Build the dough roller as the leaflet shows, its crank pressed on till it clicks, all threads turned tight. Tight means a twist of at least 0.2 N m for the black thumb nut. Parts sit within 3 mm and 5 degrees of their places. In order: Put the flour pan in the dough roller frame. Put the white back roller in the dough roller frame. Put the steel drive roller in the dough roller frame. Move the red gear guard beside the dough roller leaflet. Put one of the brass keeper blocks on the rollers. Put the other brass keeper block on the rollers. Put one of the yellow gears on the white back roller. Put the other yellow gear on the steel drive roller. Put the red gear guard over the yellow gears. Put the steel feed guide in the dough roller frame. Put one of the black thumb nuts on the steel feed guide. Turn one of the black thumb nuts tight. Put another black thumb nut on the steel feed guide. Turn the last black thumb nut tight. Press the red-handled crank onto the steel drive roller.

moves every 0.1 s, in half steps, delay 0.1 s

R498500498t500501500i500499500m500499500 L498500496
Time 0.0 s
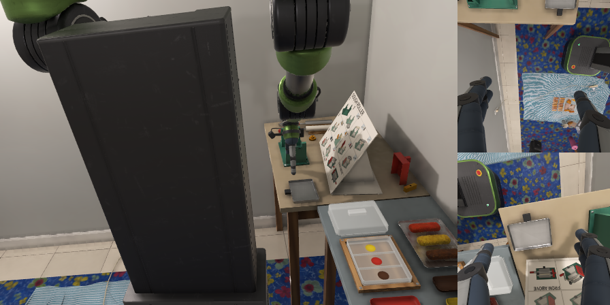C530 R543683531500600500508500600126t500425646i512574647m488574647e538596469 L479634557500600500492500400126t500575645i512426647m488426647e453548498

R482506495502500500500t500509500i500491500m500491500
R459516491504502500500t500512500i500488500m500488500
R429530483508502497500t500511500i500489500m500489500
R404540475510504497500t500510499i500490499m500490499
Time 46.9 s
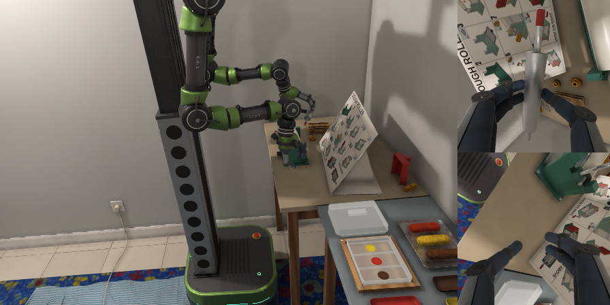C530 R550689541534591524566459563036t500473646i512526646m488526646e460618517 L574669614574565486444572541022t500518644i512479646m488479646e462618638

L386548418458448479500
L390560428463454487500
L401570439467462494500
L427572459482476501500
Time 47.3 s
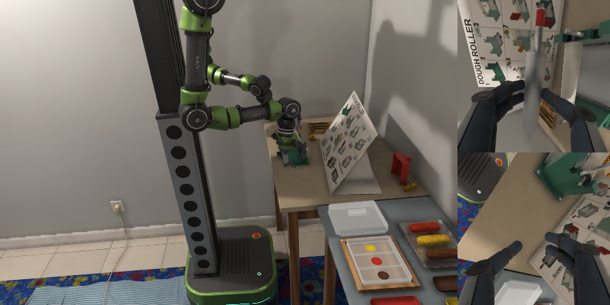C530 R549689541534591524566459563036t500473646i512526646m488526646e460618517 L557676601584554496446584508022t500518644i512479646m488479646e455613654

L454566479494488504500
L479546492t500466481i500531485m500531485
L492526497
hold
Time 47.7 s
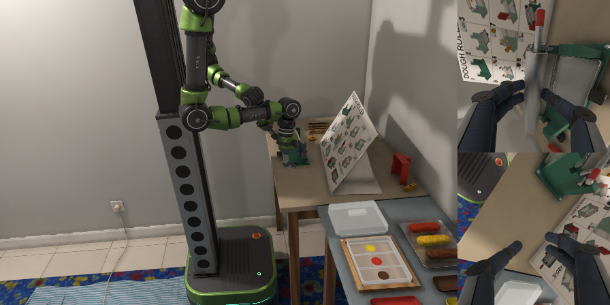C530 R550689541534591524566459563036t500473646i512526646m488526646e460618517 L550686598583555500445583500022t500518644i512479646m488480646e460613660

hold
L498502500
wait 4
L496502504514502501500
L494506506526502500500
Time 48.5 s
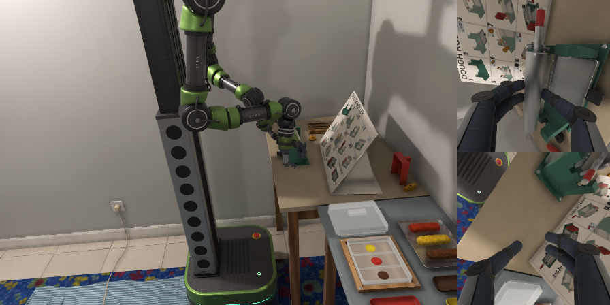C530 R550689541534591524566459563036t500473646i512526646m488526646e460618517 L549687598583556500444583500022t500518644i512479646m488480646e460613660

L496512504528502500500
L498520502520500499500
L498524502
L498522500
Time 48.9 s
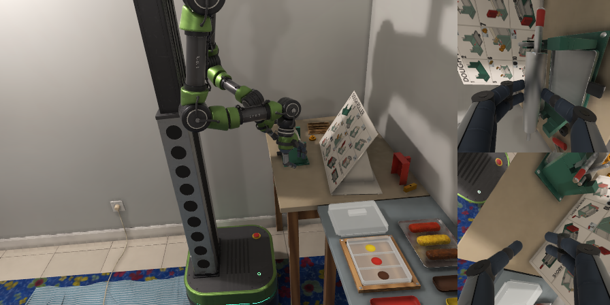C530 R550689541534591524566459563036t500473646i512526646m488526646e460618517 L549688599583555506444582511022t500518644i512479646m488480646e464615659

L498516496502500500500
L497508492
L499506492
L499504492498500500500t500467482m500531484
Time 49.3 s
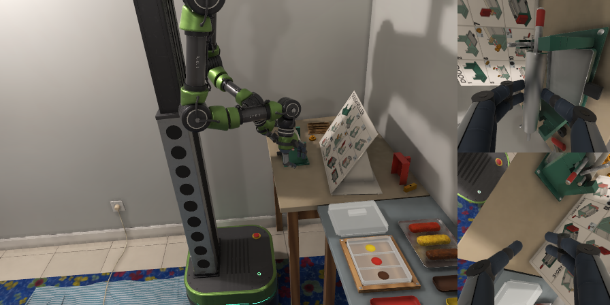C530 R549689541534591524566459563036t500473646i512526646m488526646e460618517 L549691598583555507445582512022t500518644i512479646m488480646e466615658

L500506494492500501500
L500510496486500501500
L500512496484500499500
L498514498484500499500
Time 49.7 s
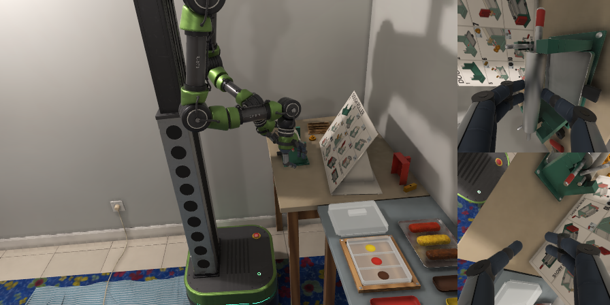C530 R550689541534591524566459563036t500473646i512526646m488526646e460618517 L549692598583556506444582510022t500519644i512480646m488480646e465615658

L498516500484500499500
L498518502486500499500
L498522502
L500522502
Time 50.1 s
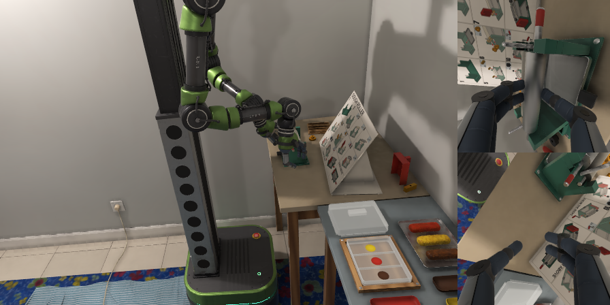C530 R550689541534591524566459563036t500473646i512526646m488526646e460618517 L549694598583556501444583503022t500519644i512479646m488480646e463614658

L500520502498502500500
hold
L500506500
hold
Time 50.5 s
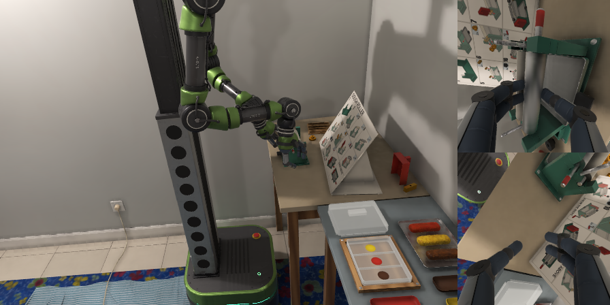C530 R549689541534591524566459563036t500473646i512526646m488526646e460618517 L549697598583555499445583501022t500518644i512479646m488480646e462614658

hold
Lt500482493i500517494m500517494
Lt500501500i500501500m500501500
Lt500502500i500499500m500499500
Lt500503500i500498500m500498500
Lt500503500i500497500m500498500
Lm500498500
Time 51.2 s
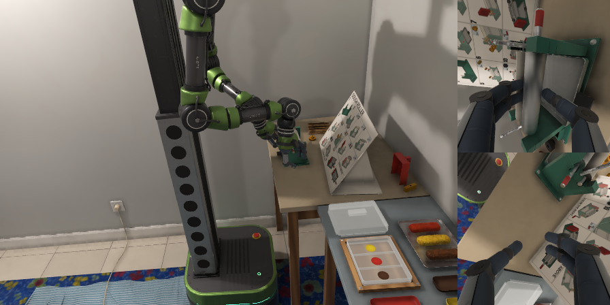C530 R549689541534591524566459563036t500473646i512526646m488526646e460618517 L549697598583555499445583501028t500522644i512476646m488476646e462614658

hold
Li500500499
Li500501500
Lt500502501i500500501
Li500500501
hold
Lt500502500
Lt500502500i500499500m500499500
R496500498t500496500i500504500m500504500 L496500500
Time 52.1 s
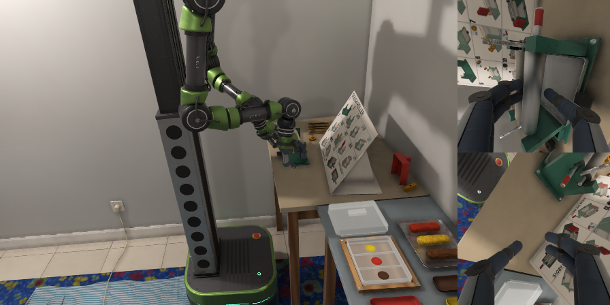C530 R549689541534591524566459563036t500473646i512526646m488526646e460618517 L549697598583556499444583501034t500526645i512475647m488475646e462614658

R481494489496492500500t500487500i500513500m500513500 L480490499498498500500
R462484477492482503500t500479500i500521500m500520500 L462474501
R437472461486468503500t500475500i500525500m500525500 L459448509502506500500
R416462450482460505500t500477500i500523500m500523500 L472426522510516497500
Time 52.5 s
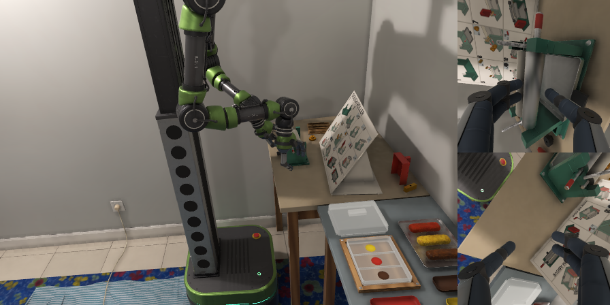C530 R546687539532592524563461567066t500457646i512541647m488540647e458617516 L545695598583556499444583500035t500527645i512474647m488474646e462614660

R406458443478454506500 L507406538518528495500
R408458445478456504500 L538398549525538492500t500501500
R422464452482462503500 L563394560531544492500
R441472462486470503500 L573398567538548493500
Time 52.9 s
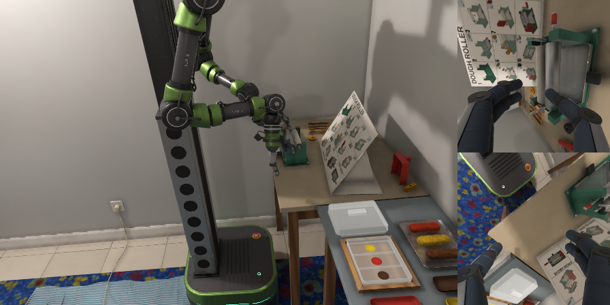C530 R532681530525595520546470584103t500439646i512559647m488559647e445613514 L546680604584554491447583517036t500527645i512474647m488474646e455610666

R464484477m500501500 L578402572542552495500
L580406576546554497500
L580412580548552498500
L576420581548550498500
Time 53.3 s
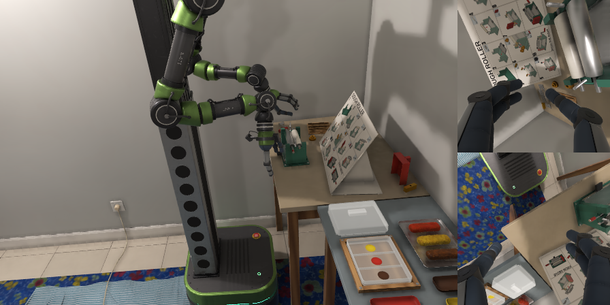C530 R526678526522596518537475589104t500439646i512559647m488560647e438609512 L559664614581555480459578548036t500528645i512474647m488474646e442609652

L562436574542542501500
L546454559534534501500
L527474538522520502500
L513490519512510501500
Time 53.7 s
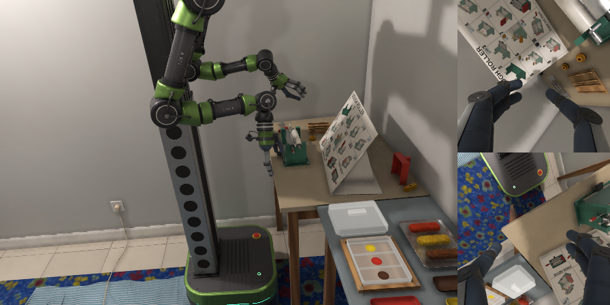C530 R526678526521596518537475589104t500439646i512559647m488560647e437609512 L568654625575561474473564572036t500528645i512474647m488474646e445612638

hold
hold
hold
hold
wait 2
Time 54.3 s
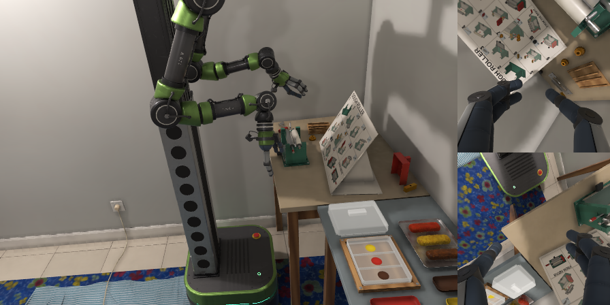C530 R526678526521596518537475589104t500439646i512559647m488560647e437609512 L570653627574562474474562574036t500528645i512474647m488474646e447613636

L500502498
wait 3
B501501500
B508505500
B521513500
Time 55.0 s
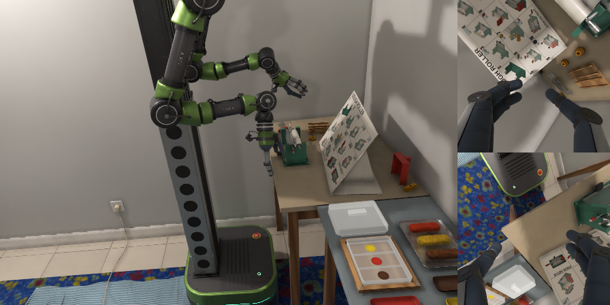C530 R526678526521596518537475589104t500439646i512559647m488560647e438609512 L570653627574562474474562574036t500528645i512474647m488474646e447613637

B534521500
L513508507 B539526501
B537524501
B526517501
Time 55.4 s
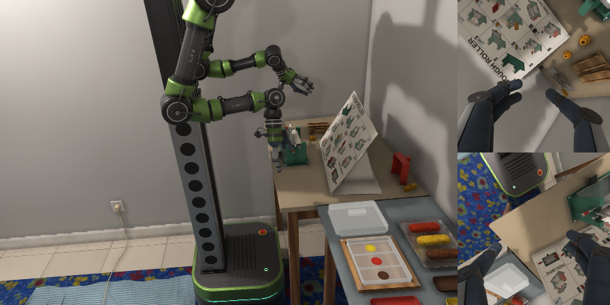C530 R537678533522596518537474589104t500439646i512559647m488560647e449609519 L581653633575562475474562575036t500528645i512474647m488474646e459613644

B513507500
B510503500
B520504499
B536510500
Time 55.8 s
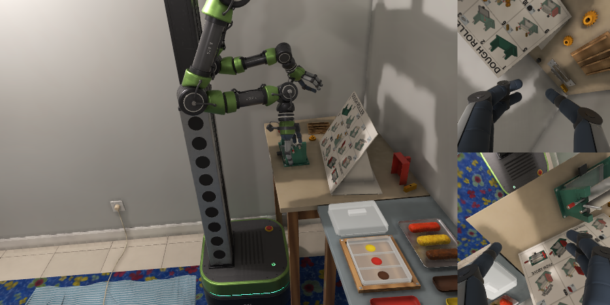C530 R546677541521596518537476590104t500439646i512559647m488560647e457608526 L590654642574562474474562574036t500528645i512474647m488474646e467613650

R516506495 B549515501
B556519502
B556520502
B550519502
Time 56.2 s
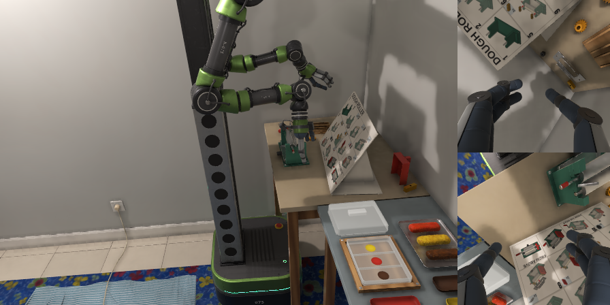C530 R564678543522596518537475589104t500439646i512559647m488560647e475609531 L607653644575562475474562574036t500528645i512474647m488474646e485613654

B539515501
B525509501
hold
hold
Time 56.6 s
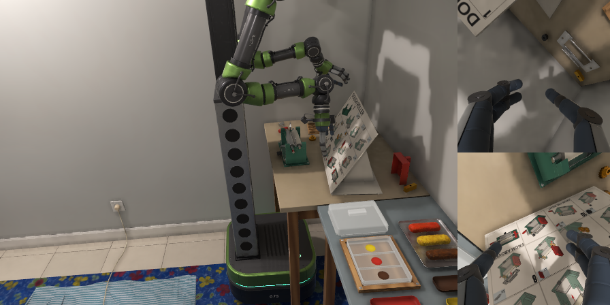C530 R582678551521596518536475590104t500439646i512559647m488560647e491608537 L625653652574562475474562574036t500528645i512474647m488474646e502613661

hold
hold
hold
hold
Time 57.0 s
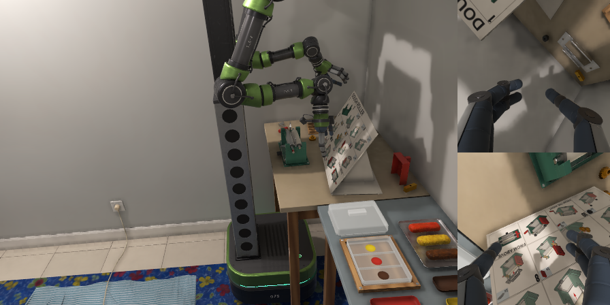C530 R580677549522596518536475590104t500439646i512559647m488560647e492608536 L623653650575562475474562574036t500528645i512474647m488474646e502613660

L504504498
hold
hold
hold
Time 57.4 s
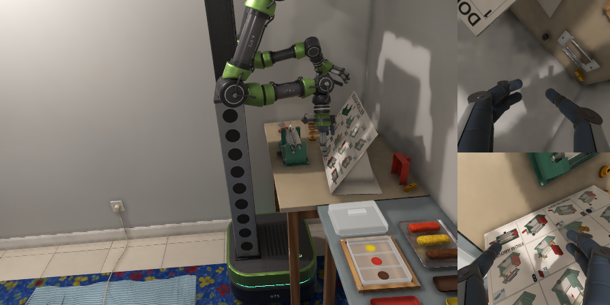C530 R582678550521596518536475590104t500439646i512559647m488560647e492609536 L625653651575562475474562574036t500528645i512474647m488474646e502613661

hold
hold
R504500498
R518486505500494494500
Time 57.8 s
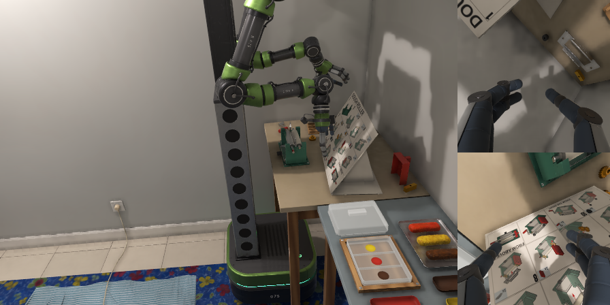C530 R581678550521596518536475590104t500439646i512559647m488560647e492609536 L624653651575562475474562574036t500528645i512474647m488474646e502613660

R537470515497488486500
R558448530496478478500
R571430543496472474500
R580416554496466472500
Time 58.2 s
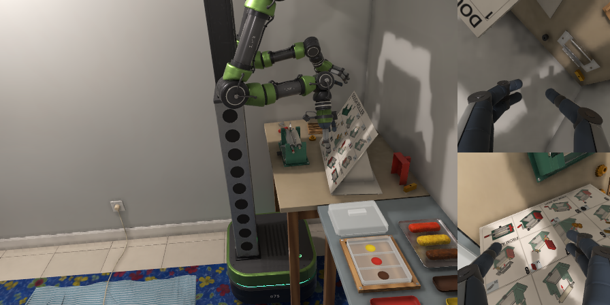C530 R586673552526595518530474592104t500439646i512559647m488560647e494609534 L624653651575562475474562574036t500528645i512474647m488474646e502613661

R581410560496464472500
R579406562496462474500
R577406562496460474500
R575404563496460474500
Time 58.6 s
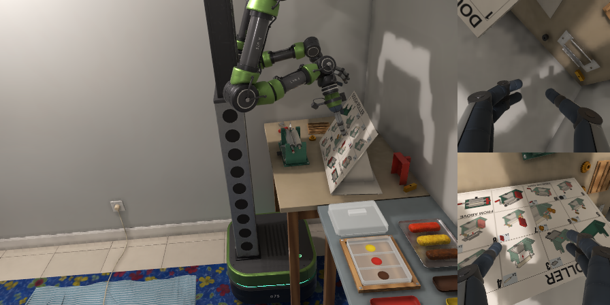C530 R599659562536591522508474596104t500439646i512559647m488560647e501612530 L624653651575562475474562574036t500528645i512474647m488474646e502613660

R577408559494462474500
R591426539490468479500
R605450514485474483500
R617482485479484492500
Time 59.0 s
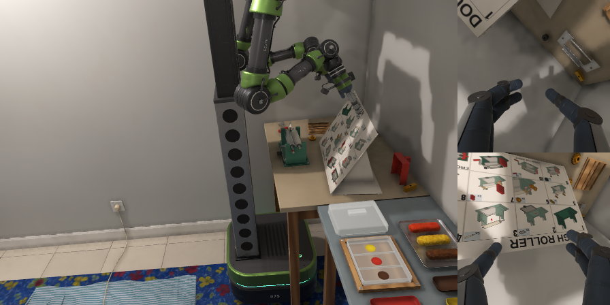C530 R611644571542587527484478596104t500439646i512559647m488560647e512616532 L624653651575562475474562574036t500528645i512474647m488474646e502613661

R621510459474494498500
R616536441473500508500
R605556430473504516500
R591574423478508524500
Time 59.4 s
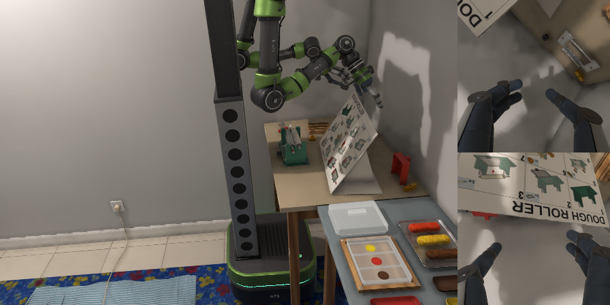C530 R630644568543589519478490597104t500439646i512559647m488560647e526620541 L624653651575562475474562574036t500528645i512474647m488474646e502613661

R578586420480512530500
R566596417486518531500
R558600415490522531500
R550604414494526531500
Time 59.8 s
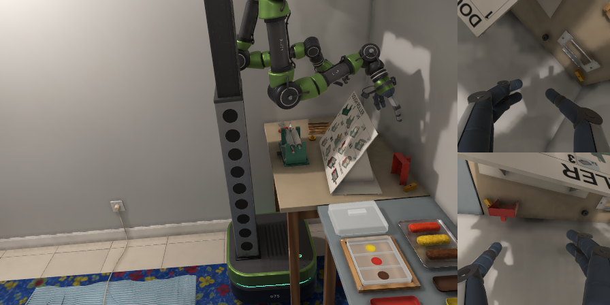C530 R644656555530595507483498599104t500439646i512559647m488560647e542620547 L624653651575562475474562574036t500528645i512474647m488474646e502613661

R542604415496528530500
R526606418496524530500
R508606425498518528500
R496592440498510524500
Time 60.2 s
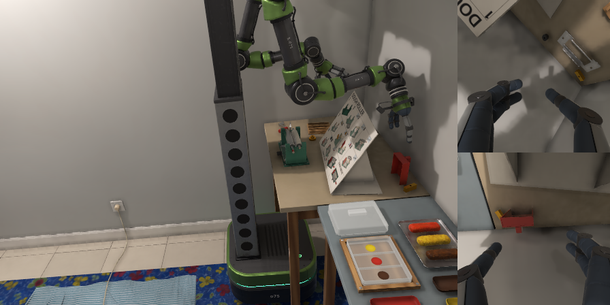C530 R651673542513599501498499600104t500439646i512559647m488560647e557618548 L624653651575562475474562574036t500528645i512474647m488474646e502613661

R491574457499504520500
R492546475
hold
hold
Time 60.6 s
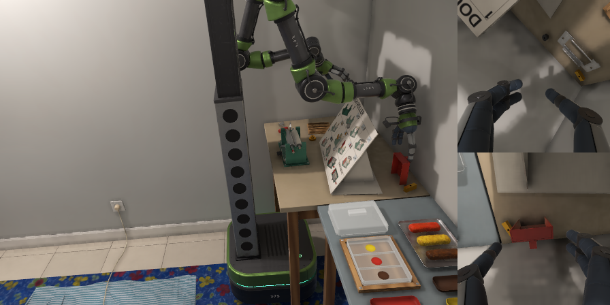C530 R650686534501600500502500600104t500439646i512559647m488560647e565616547 L624653651575562475474562574036t500528645i512474647m488474646e502613661

R498502496
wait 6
R498502496
hold
hold
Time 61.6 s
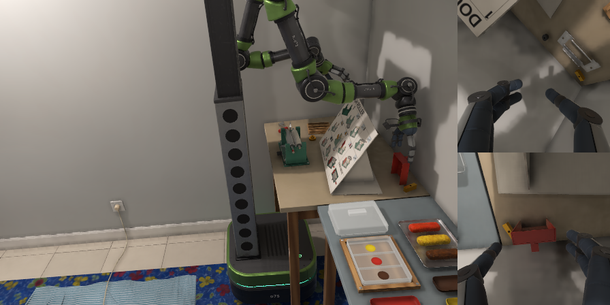C530 R650686534500600500502500600104t500439646i512559647m488560647e565616546 L624653651575562475474562574036t500528645i512474647m488474646e502613661

R496518498
R496534498500498500500
R496544498
R496544498
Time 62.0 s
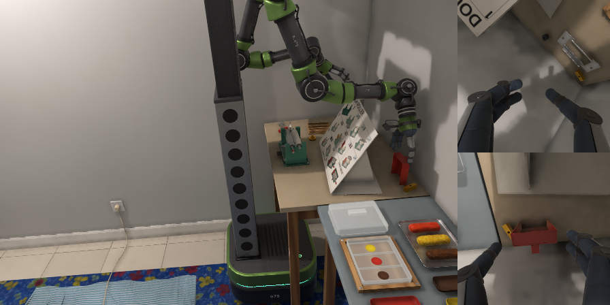C530 R650688534500600500502500600104t500439646i512559647m488560647e565616546 L624653651575562475474562574036t500528645i512474647m488474646e502613661

R498540498
R496536498
R498526498
hold
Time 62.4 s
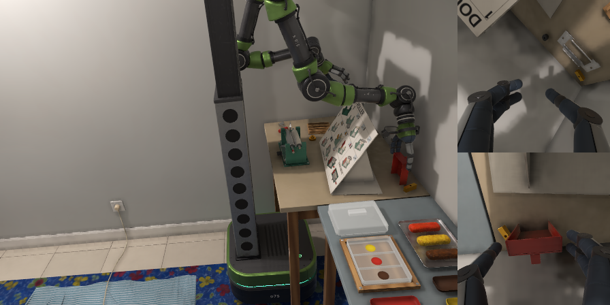C530 R649695534500600500501500600104t500439646i512559647m488560647e567615546 L625653651575562475474562574036t500528645i512474647m488474646e502613661

hold
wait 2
Rt500504500i500495500m500495500
hold
Ri500495500m500495500
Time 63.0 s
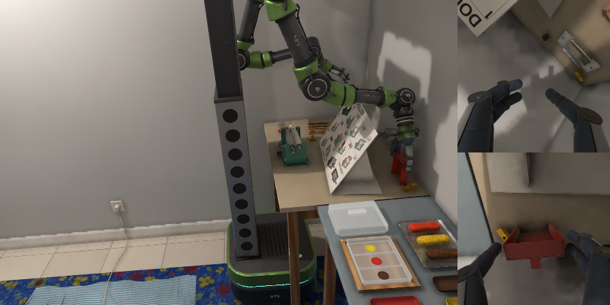C530 R649696534500600500501500600102t500440646i512559647m488559647e567615546 L624653651575562475474562574036t500528645i512474647m488474646e502613661

Rt500504500i500495500m500495500
Ri500495500m500495500
Rt500504500i500495500m500495500
Rt500504500i500495500m500495500
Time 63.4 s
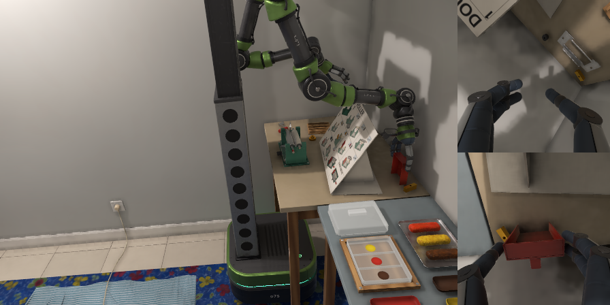C530 R649696534500600500501500600090t500445646i512551646m488552647e567615546 L624653651575562475474562574036t500528645i512474647m488474646e502613661

Rt500504500i500495500m500495500
Rt500504500i500495500m500495500
Rt500504500i500495500m500495500
Rt500503500i500497500m500497500
Rt500512500i500491500m500491500
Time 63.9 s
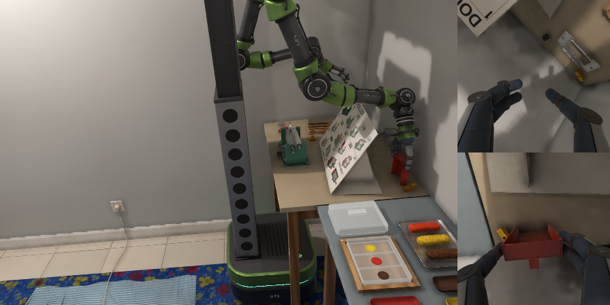C530 R649696534500600500501500600080t500450646i512546647m488546647e567615546 L624653651575562475474562574036t500528645i512474647m488474646e502613661

Rt500521498i500484499m500485499
Rt500524498i500482499m500482499
Rt500524497i500480498m500480498
hold
Ri500479498
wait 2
R498484498
R498464494500498500500
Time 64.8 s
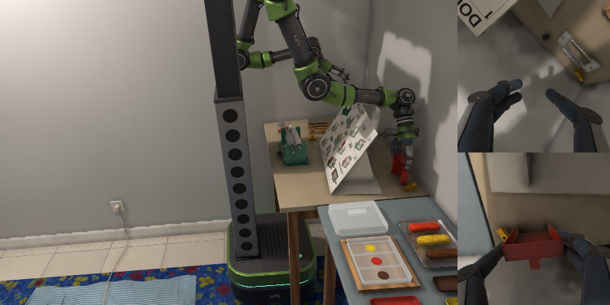C530 R649696534500600500501500600078t500451645i512546646m488546647e567615546 L624653651575562475474562574036t500528645i512474647m488474646e502613661

R496446472496488504500
R494436446490478507500
R488434415479474508500
R484436391468476506500
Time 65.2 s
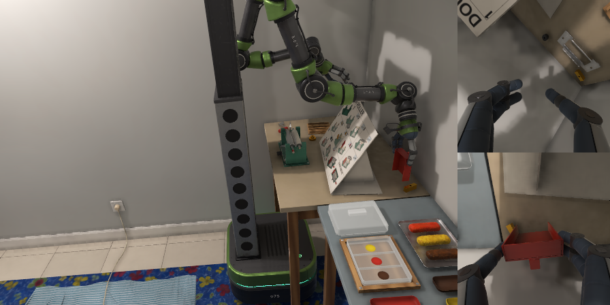C530 R649688529498600497494503600078t500451645i512546646m488546647e565616546 L624653651575562475474562574036t500528645i512474647m488474646e502613661

R475436378458484503500
R469436374454490501500
R463432378450494498500
R453428385447498492500
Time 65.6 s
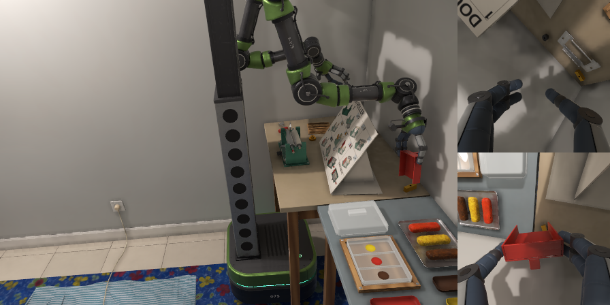C530 R645677510497597476484523596078t500451645i512546646m488546647e559617544 L624653651575562475474562574036t500528645i512474647m488474646e502613661

R440422398443506482500
R425418413439512468500
R412412428435518457500
R403410441434522449500
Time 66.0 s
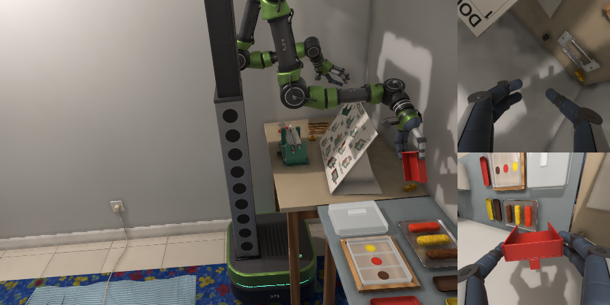C530 R636665493505585447491553584078t500451645i512546646m488546647e548619544 L625653651575562475474562574036t500528645i512474647m488474646e502613660

R396410454434524447500
R389418464436522449500
R383442491443520462500
R377470517456516479500
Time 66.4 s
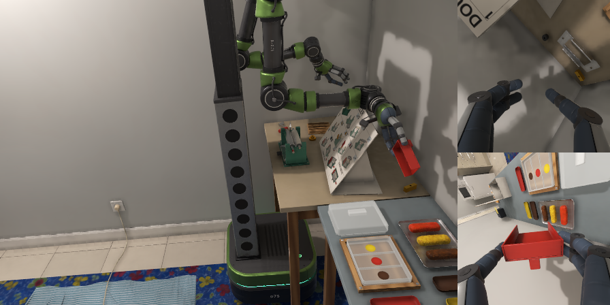C530 R620650486517558420519577560078t500451645i512546646m488546647e531620546 L624653651575562475474562574036t500528645i512474647m488474646e502613660

R381506547476510502500
R389536566495506520500
R404560579516502527500
R414576587532500526500
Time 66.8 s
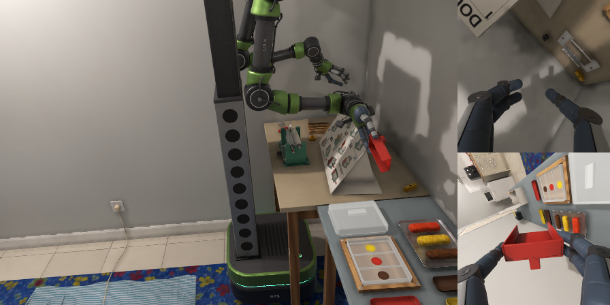C530 R602649493513547413522585549078t500451645i512546646m488546647e516618545 L624653651575562475474562574036t500528645i512474647m488474646e502613660

R422584590546498523500
R425586592552496520500
R427584594557496518500
R425582596561494516500
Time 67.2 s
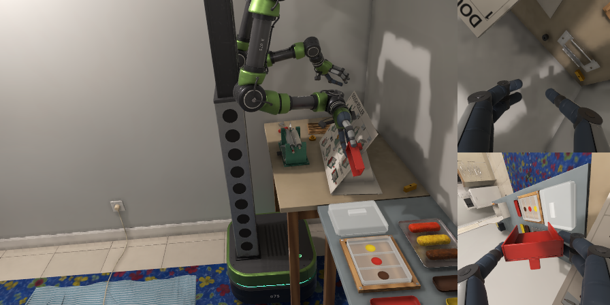C530 R589662508507566425511574567078t500451645i512546646m488546647e508615538 L624653651575562475474562574036t500528645i512474647m488474646e502613661

R427580598563494513500
R427578600567494511500
R427576602567496509500
R427576602569496509500
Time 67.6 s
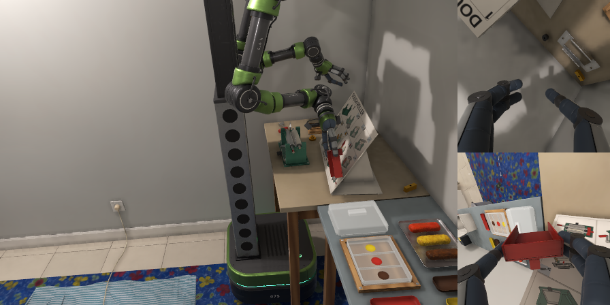C530 R578675524505587451505549587078t500451645i512546646m488546647e502612529 L624653651575562475474562574036t500528645i512474647m488474646e502613660

R427574600567498509500
R431568595565498509500
R440556583555500508500
R453542564545500507500
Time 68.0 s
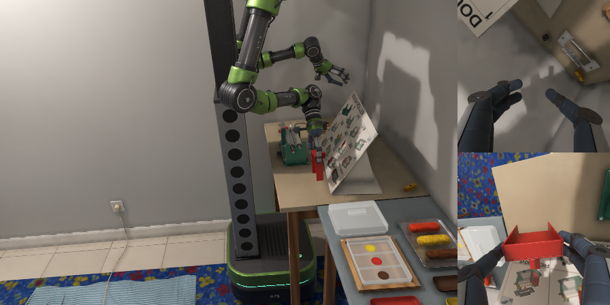C530 R567686540502599484502516599078t500451645i512546646m488546647e498608521 L624653651575562475474562574036t500528645i512474647m488474646e502613660

R469528540
R483516519516500503500
hold
hold
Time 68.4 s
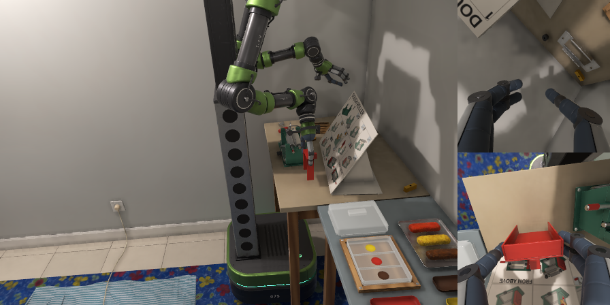C530 R562690548500600499502501600078t500451645i512546646m488546647e497606516 L624653651575562475474562574036t500528645i512474647m488474646e502613660

hold
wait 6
R506504496
hold
hold
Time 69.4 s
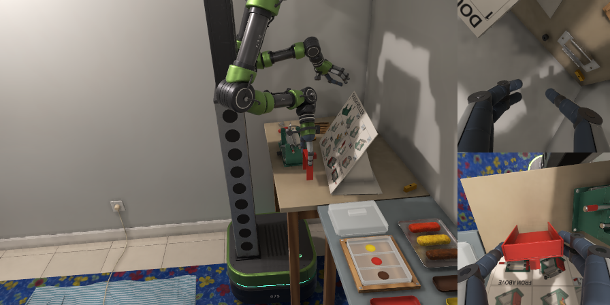C530 R562690548500600500502500600078t500451645i512546646m488546647e496606516 L624653651575562475474562574036t500528645i512474647m488474646e502613660

hold
hold
R500514496504500498500
R500524498
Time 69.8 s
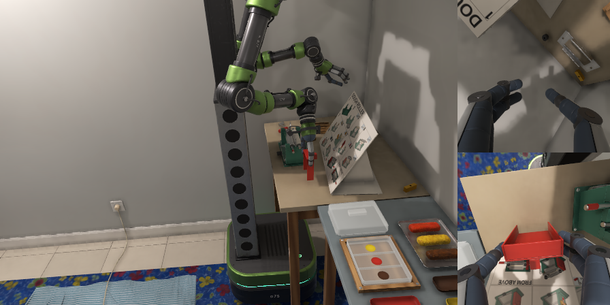C530 R562690548500600500502500600078t500451645i512546646m488546647e496606517 L624653651575562475474562574036t500528645i512474647m488474646e502613660

R498532498504502498500
R500530498
R502526496
R502522496502500498500
